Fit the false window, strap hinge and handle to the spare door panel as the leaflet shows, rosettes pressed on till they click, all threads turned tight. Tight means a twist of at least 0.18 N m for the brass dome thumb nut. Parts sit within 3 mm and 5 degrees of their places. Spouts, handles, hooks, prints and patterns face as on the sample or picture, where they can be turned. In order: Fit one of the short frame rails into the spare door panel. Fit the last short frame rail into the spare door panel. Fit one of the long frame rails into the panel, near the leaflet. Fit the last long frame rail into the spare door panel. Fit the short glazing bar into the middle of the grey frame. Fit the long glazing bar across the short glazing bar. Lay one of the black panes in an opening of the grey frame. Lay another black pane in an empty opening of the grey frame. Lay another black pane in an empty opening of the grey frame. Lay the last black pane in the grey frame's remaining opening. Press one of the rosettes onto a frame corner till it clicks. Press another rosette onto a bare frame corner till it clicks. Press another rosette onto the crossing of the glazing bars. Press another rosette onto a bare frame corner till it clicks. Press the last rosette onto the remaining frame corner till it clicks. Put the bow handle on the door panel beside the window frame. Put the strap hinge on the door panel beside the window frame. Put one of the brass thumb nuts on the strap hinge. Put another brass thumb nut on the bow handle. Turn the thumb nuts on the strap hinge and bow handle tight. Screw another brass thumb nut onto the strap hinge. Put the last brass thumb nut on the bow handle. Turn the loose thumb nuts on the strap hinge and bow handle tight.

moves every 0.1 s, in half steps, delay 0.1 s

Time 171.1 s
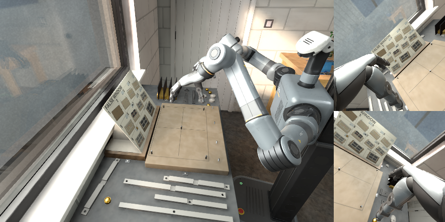C535 R554618517500600501405500532096t517487622i529606624m506607625r482607621e636606569 L521602421500600500595500469096t517513622i529394623m506393625r482393621e582607349

hold
R500494500 L500494500
R500482500e500482500 L500482500e500482500
R500466500e501466501 L500468500e501466499
R503456500e500458500 L501454499e500458500
R503450500e499456499 L503448500e496456504
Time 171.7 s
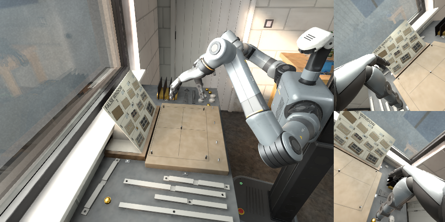C535 R554611517500600501405500532096t517487622i529606624m506607625r482607621e636600569 L521595420500600500595500469096t517513622i529394623m506393625r482393621e581601350

R500452500e499456499 L501452501e497458503
R499458501e499460499 L500460500e500460500
R500462500e500462500 L499462499e500462500
R500462500e500462500 L500462500e500462500
R501464499e500462500 L501464501e501462499
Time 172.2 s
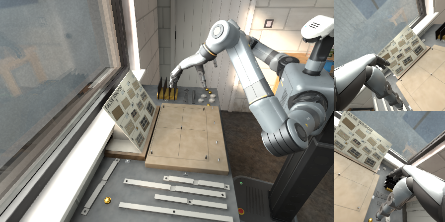C535 R554599517500600501405500532096t517487622i529606624m506607625r482607621e635588569 L521583420500600500595500469096t517513622i529394623m506393625r482393621e581590350

R500472500e503466503 L501472501e505464494
R500488500e503480503 L500488500e505478494
hold
hold
hold
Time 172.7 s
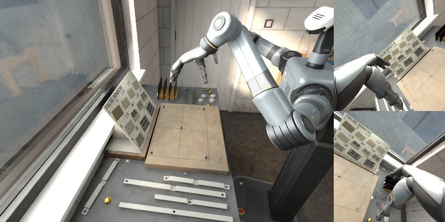C535 R554596517500600501405500532096t517487622i529606623m506607625r482607621e636584569 L521580420500600500595500469096t517513622i529394623m506393625r482393621e582585349

hold
hold
L501500499499502499500
L500508500494506497500
L501520501491514495500e501496499
L503528500487522491500e505488497
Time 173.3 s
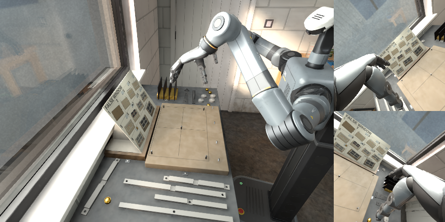C535 R554596517500600501405500532096t517487622i529606623m506607625r482607621e636584569 L521581420502600497594497466096t517513622i529394623m506393625r482393621e582585350

L503538497481530488500e505488497
L503546494479538487500e504490498
L504552490481544483500e507484498
L505556486480550480500e508484497
L506560481483554480500e508482497
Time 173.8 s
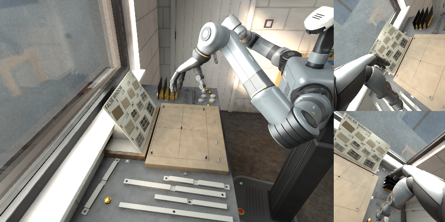C535 R554596517500600501405500532096t517487622i529606623m506607625r482607621e636584569 L522593418511597477575477438096t517513622i529394623m506393625r482393621e583581349

L507562477487556478500e514478494
L508562473492558479500e512482495
L508558467499558480500e515484492
L509558465506558481500e515484492
L508556464512554484500e516486491
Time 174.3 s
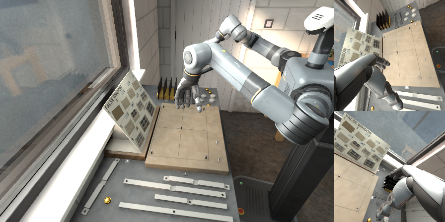C535 R554596517500600501405500532096t517487622i529606623m506607625r482607621e636584569 L525610410512592463526461411096t517513622i529394623m506393625r482393621e587576347

L508554464518550486500e516488491
L509548465522546490500e516490491
L508544467525542493500e516492491
L507538471527536497500e512494492
L506532476526530501500e516494491
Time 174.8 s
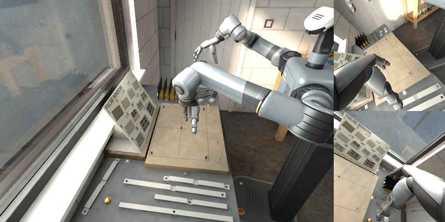C535 R554596517500600501405500532096t517487622i529606623m506607625r482607621e636584569 L527625401508597478481480404096t517513622i529394623m506393625r482393621e591573345

L503528479524524503500e512496492
L503524481523518504500e511496494
L503520484520514505500e511496494
L502512489514510505500e507500495
L501508493510508504500e501500499
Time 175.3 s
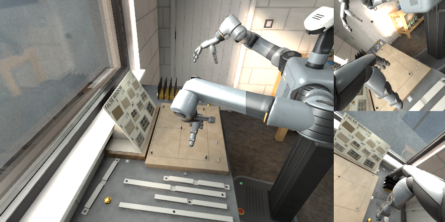C535 R554596517500600501405500532096t517487622i529606623m506607625r482607621e636584569 L528631397502600498463499407096t517513622i529394623m506393625r482393621e594572343

L500504497
hold
hold
hold
B504500507
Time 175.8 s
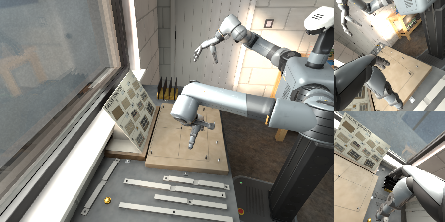C535 R554596517500600501405500532096t517487622i529606623m506607625r482607621e636584569 L527632396501600501461502408096t517513622i529394623m506393625r482393621e594572343

B514500523
L497502497 B525501542
R489504498 L491506495 B531502553
B532502552
B526501540
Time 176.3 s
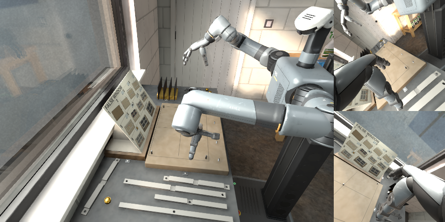C535 R531596501500600501401500517096t517487622i529606623m506607625r482607621e605584566 L523633378501600501475502403096t517513622i529394623m506393625r482393621e598572336

B515500521
B508500508
R516494509 L510492509 B515500508
B530501518
R484508499 L487506499 B540501526
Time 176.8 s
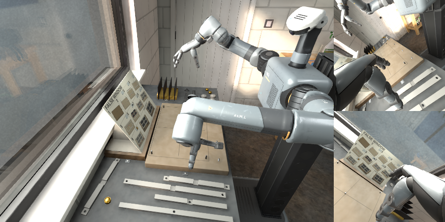C535 R522594495499600501401499511096t517487622i529606623m506607625r482607621e587584563 L521631372499600501481501402096t517513622i529394623m506393625r482393621e595572333

R474512493 L480512493 B541501527
B532501519
L509496502 B516500509
B510500494
B518500479
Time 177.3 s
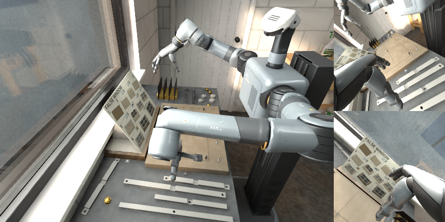C535 R499597488501600501400501505096t517487622i529606623m506607625r482607621e567583561 L506634365501600502487502401096t517513622i529394623m506393625r482393621e589572331

L520490502 B529499469
R483506504 L485504502 B531499468
L463520505 B523500478
L480512501
R518490495
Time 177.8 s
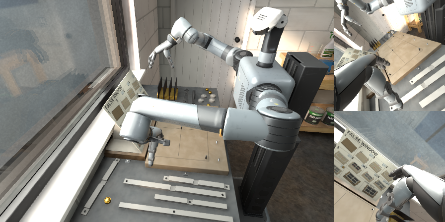C535 R487598502502600500401502514096t517487622i529606623m506607625r482607621e565584567 L484635379503600501478502403096t517513622i529394623m506393625r482393621e564572337

hold
hold
hold
hold
hold
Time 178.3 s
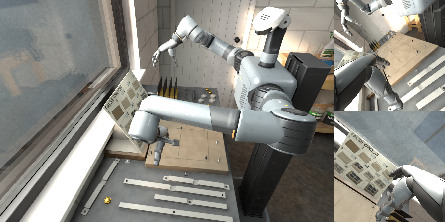C535 R500592499498600501401497513096t517487622i529606623m506607625r482607621e565583567 L496630376498600502479501402096t517513622i529394623m506393625r482393621e568572336

hold
hold
hold
R524488497 L535500499t500496501i500504501m500505500r500505500 B499500500
L550518504t500490502i499510501m500511500r501511500
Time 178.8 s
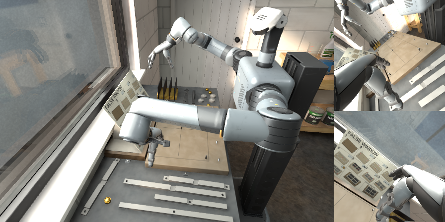C535 R493596500500600501401500513096t517487622i529606623m506607625r482607621e564584567 L491633377501600501478502402096t517512622i529395624m506394625r482394621e566572336

L553546510t500490501i499511501m500512500r501512500
L554568511t500488501i499512500m500512500r501512500
L564574512t500488500i499512500m500512500r501512500
L576568511t500489500i499512500m500512500r501512500
L580566510t500489500i499512500m500512500r501512500
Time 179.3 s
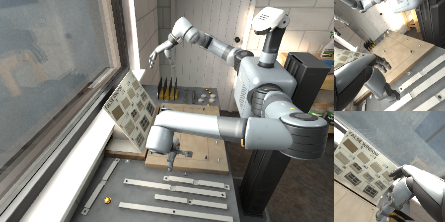C535 R493596500500600501401500513096t517487622i529606623m506607625r482607621e564584567 L508650380501600501479501402063t517494624i527415625m506414625r484414621e579574332

L576570511t500489500i499512500m500512500r501512500
L563578511501502501500t500490500i499510500m500511500r501511500
L550582510t500491500i500505500m500505500r500505500
L532568507t500501500m500501500r500503500
L517550502t500493499i499506499m500503499
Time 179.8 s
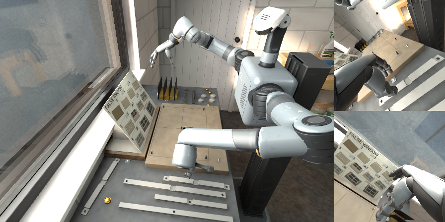C535 R493596500500600501401500513096t517487622i529606623m506607625r482607621e564584567 L524670382500600502478502403038t517481624i526427625m506426625r485427621e584575331

L507538501t500499500i500502500m500502500
L503528500t500494499i500503499r500501500
L500514500t501485497i499507498m500505499
L499504499t500499500i500498500m500501500
Lm500499500
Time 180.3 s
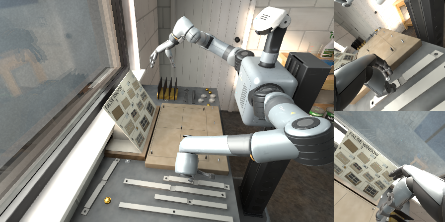C535 R493596500500600501401500513096t517487622i529606623m506607625r482607621e564584567 L525677382500600502478502403022t518471622i525434623m506431624r485428621e581576331

hold
R500500500
hold
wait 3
L499506499t500495500i500504500m500505500r500505500
L494514497499498499500
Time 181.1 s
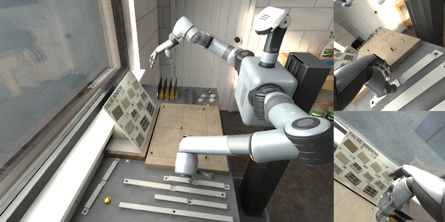C535 R493596500500600501401500513096t517487622i529606623m506607625r482607621e564584567 L525677382500600502478502403033t517477623i526428624m506428624r485428621e581577331

L494518497i500504500r500505500
L496516496t499500500m500501500r500503500
L497512497t500493498i500503499m500502499
L500512500t500499500i500501500m500502500
L501510501t501494499i500503500
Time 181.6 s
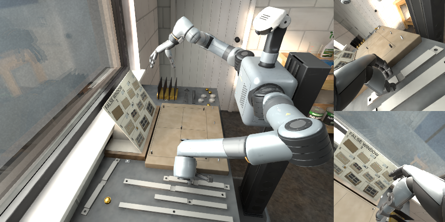C535 R493596500500600501401500513096t517487622i529606623m506607625r482607621e564584567 L524681382501600501479501402020t517470623i525434624m506434624r486434621e577578332

L500510500500498500500t501486496i499508498m500504499
Lt500501500i500499500m500500501
Lt500499500i500501500m500501500r500505500
hold
hold
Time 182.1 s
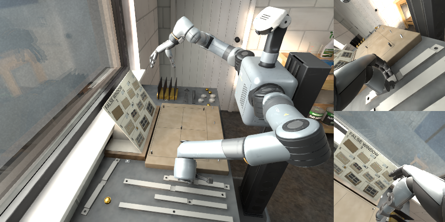C535 R493596500500600501401500513096t517487622i529606623m506607625r482607621e564584567 L524682382500600501479501402015t517467622i525436624m506435624r486437621e577578332

Lt500501500i500499500m500500499r500500499
Lt500507501i500495500m500495500r499493500
Lt500513501i501490500m500490500r499487500
Lt500515502i501489501m500489501r499487500
L500502500t500511501r499491500
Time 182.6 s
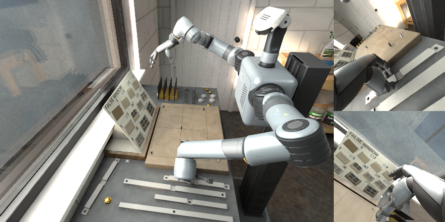C535 R493596500500600501401500513096t517487622i529606623m506607625r482607621e564584567 L524683382501600501479501402029t517475623i526429624m506429624r485430621e577578332

hold
hold
Lm500497500
hold
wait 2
Lm500496501
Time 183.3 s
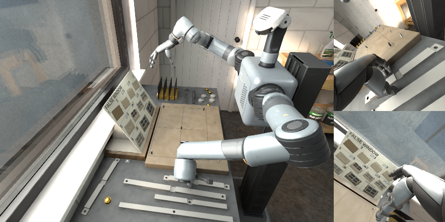C535 R493596500500600501401500513096t517487622i529606623m506607625r482607621e564584567 L524683381501600502480502402042t517483624i526424625m506425624r485424621e577578332

hold
hold
Lm500496500
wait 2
L500504503t500499500i500502500m500500501r500504500
L500508503t500491499i500506499m500502500
L500510503t501479496i499512498m500506499
L500510503t503468490i499518495m500509497
Lt502475492i499515496m500508498
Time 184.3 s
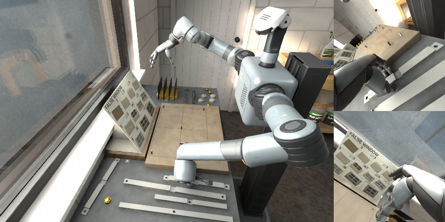C535 R493596500500600501401500513096t517487622i529606623m506607625r482607621e564584567 L524684381501600502479502402020t517468621i525432624m506431623r485428621e575579332

Lt499512502i500496501m500497501
Lt499515503i500495502m500496502
Lt500516503i500495502
Lt500514502i500495501m500496501
Lt500503501i500503500m500501500r500503500
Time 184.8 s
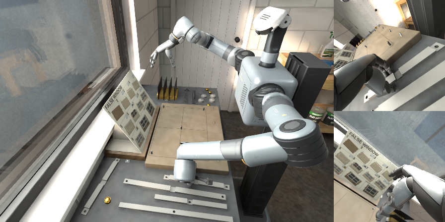C535 R493596500500600501401500513096t517487622i529606623m506607625r482607621e564584567 L524684382500600501480501402031t517477623i526428625m506430625r485428621e576579332

Lt500496500i499507499m500505500r500505500
hold
Lt500495500i499507500m500505500r500505500
Lt500495500m500505500r500505500
Lt500495500i500505500m500505500r500505500
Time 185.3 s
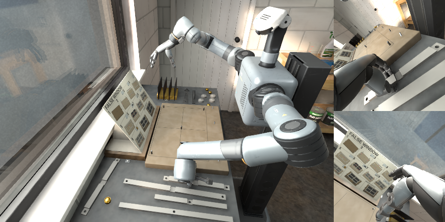C535 R493596500500600501401500513096t517487622i529606623m506607625r482607621e564584567 L524684381500600501479501402023t517476624i525436625m506436625r486435621e576578332

Lt500494500i499507500m500505500r500505500
Lt500497499i500502499m500501499r501506500
Lt501485496i499507497m500503498r501506500
Lt502473491i499512495m500505497
Lt503465488i499516494m500507497r500504498
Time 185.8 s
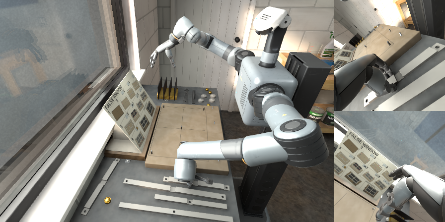C535 R493596500500600501401500513096t517487622i529606623m506607625r482607621e564584567 L524684381500600501479501402019t517475624i525439624m506440624r486441621e576579332

L501506501t503467488i499516494m500507497r500505498
Li499517493
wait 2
R494502519 L501482501
R488508540 L502458504
R485522565 L500442518
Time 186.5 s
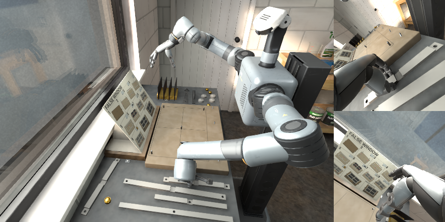C535 R492596502500600501401500513096t517487622i529606623m506607625r482607621e566584569 L524681381501600501479501402018t517474623i525439625m506440624r486441621e578577331

R482536583 L502438540
R478544590 L499446567
R475546591 L496458588
R474548589 L495472598
R474548589 L497484602e448500513
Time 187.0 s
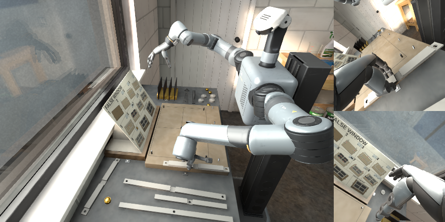C535 R487607525500600501401500513096t517487622i529606623m506607625r482607621e580588576 L524667398500600501479501402018t517474623i525439625m506440624r486441621e577576332

R477546589e540500515 L499492603501498501500e436500520
R477544589 L497496605e429500525
R477544589 L500500605
R477546589499502501500 L497500605
R477548589 L497500605
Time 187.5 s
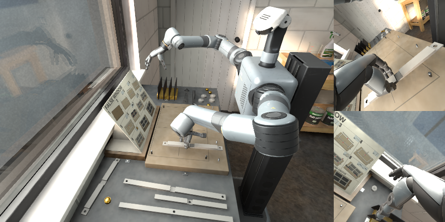C535 R480619550500600501401500513096t517487622i529606623m506607625r482607621e588590579 L523666427500600501480501402018t517474623i525439625m506440624r486441621e557577340

R477550589 L497500605501498501500e420498560
R478552585 L497500605
R479556580 L496498604
R480564573 L497500605
R482568565 L496500604501498501500e440498585
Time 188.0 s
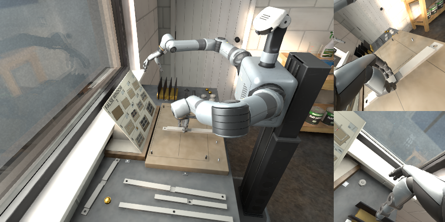C535 R474634574500600500401500513096t517487622i529606623m506607625r482607621e587595579 L522666456500600501481501402018t517474623i525439625m506440624r486441621e536577359

R490562542 L496500604e447496589
R497548521 L497500605e454502593
R499524507 L497498605e461508594
R500506500 L496498604503498500500e470510591
L496498604r500506497e477510592
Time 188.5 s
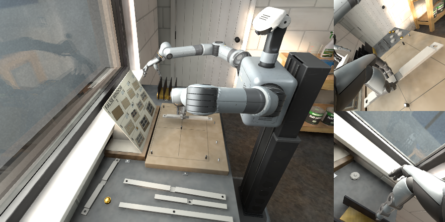C535 R471646582500600500401500513096t517487622i529606623m506607625r482607621e586599579 L521666485500600501481501402018t517474623i525439625m506440624r486441621e523577385

L494498605501498501500
L494500605
L495502598
L494508575e501518568
L494510551m500507498r500504498e503514551
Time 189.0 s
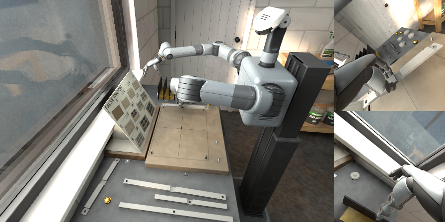C535 R472647582500600500401500514096t517487622i529606623m506607625r482607621e586599579 L521666513500600501482501402018t517474623i525439625m506440624r486441620e521583408

L497508524e501512523
Le500504506
hold
hold
hold
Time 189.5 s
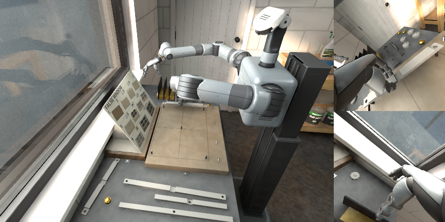C535 R472647582500600500401500514096t517487622i529606623m506607625r482607621e586599579 L520668517500600501482501402018t517474623i525439625m506439625r486441620e521584412

hold
L497498500
hold
L499500499
hold
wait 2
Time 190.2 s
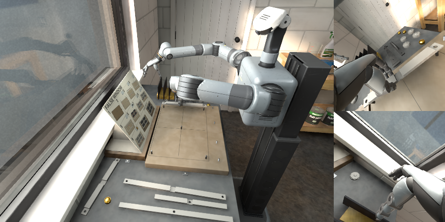C535 R472647582500600500401500514096t517487622i529606623m506607625r482607621e586599579 L520668517500600502482502402018t517474623i525439625m506439625r486441620e521584411

hold
Rr501492501
Rr503463497
Rr505438472
Rr504446451
Rr502471455
Rr500493475
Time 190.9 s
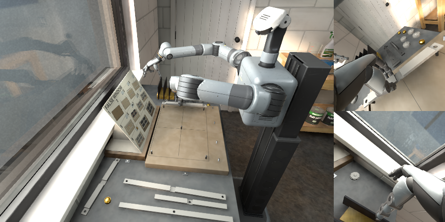C535 R472647582500600500401500514096t517487622i529606623m506607625r487541578e586599579 L520668517500600502482502402018t517474623i525439625m506439625r486441620e521584411

hold
Rr500500494
Rt500505502i499495501m500494500r500501495 L499502499
Rt500511502i499489501m500489500 L497506497500502497500
Rt500511502i499489501m500488500 L497510497
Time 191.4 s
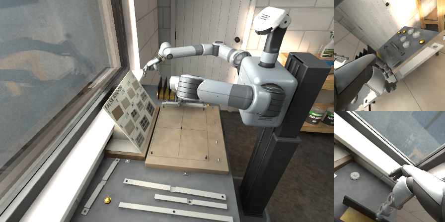C535 R472647582500600500401500514093t517492623i528600625m506602625r487540567e586599579 L519668517500600502482502402018t517474623i525439625m506439625r486441620e521585411

Rt500511500i499488500m500488500 L499510499499502499500
Rt500510500i499488500m500488500 L500510500
Rt500510500i499489500m500488500 L500512500
Rt500512500i499489500m500488500 L500512500
Rt500511500i499489500m500488500 L500512500
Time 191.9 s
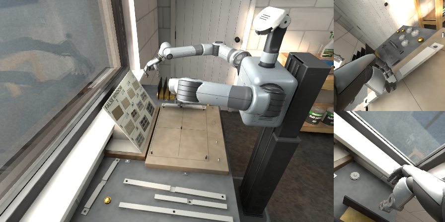C535 R472647582500600500401500514057t517508624i527582625m506583625r487540567e586599579 L519672517501600501481501402018t517474623i525439625m506439625r486441620e521588412

Rt500510500i499488500m500488500 L501514499
Rt500509500i499488500m500488500 L500514500
Rt500509500m500489500 L501512501
Rt500510500i499494500m500495500 L501510501
Rt500502499i500497499m500498499 L500506500
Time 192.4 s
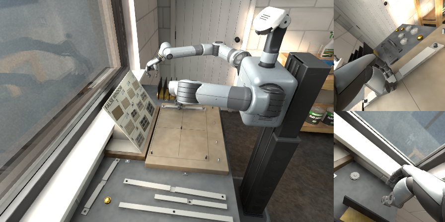C535 R472647582500600500401500514027t517523624i525567625m506566625r487540567e586599579 L519675517501600501481501402018t517474623i525439625m506439625r486441620e521590413

Rt501512497i499491498m500493498r500500498
Rt500504500i500499500m500498500r500499500
Rt500507499i500498500m500498500r500500499
Rt501516495i499493498m500493497r500500498 L500500500
Rt500499500i500501500m500501500r500500501 Lt501483495i499509497m500504498r500502499
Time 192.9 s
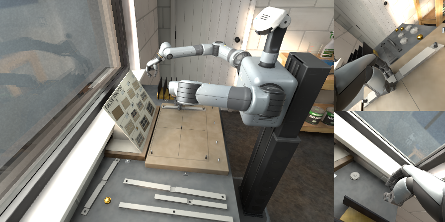C535 R472647582500600500401500514010t517534622i525561624m506561623r487540565e586599579 L519675517501600501481501402018t517474623i525439625m506439625r486441620e521590413

Rt499495502m500503501 Lt499500500i500501500m500501500r500501500
Rr500500502 Lt500501500i500499500m500499500r500499500
Ri500503501 Lt500501500i500498500m500498500r500498500
Lt500501500i500498500m500497500r500497500
Lt500502500i500497500m500497500r500497500
Lt500507500i501491500m500490500r499490500
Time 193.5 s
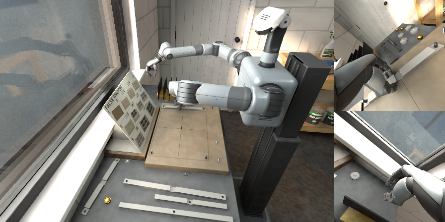C535 R472647582500600500401500514019t517529624i525564625m506564624r487540567e586599579 L519675517501600501481501402023t517476624i525436625m506437625r486438621e521590413

Lt500513500i501486500m500486500r499490500
Lt500519499i502483500m500482500r499486501
Lt500524498i502482500m500483500r498482501
Lt500521498i502484500m500484500r499484501
Lt500507500r499486500
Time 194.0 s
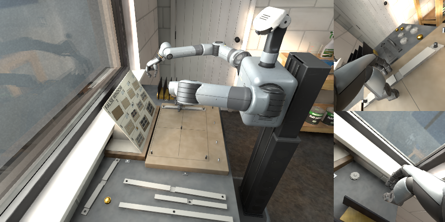C535 R472647582500600500401500514019t517529624i525564625m506564624r487540567e586599579 L519675517501600501481501402068t517499623i527415625m506415625r484418622e521590413

Lt500497501r499492499
hold
L500498500
Lr500499500
L500486500
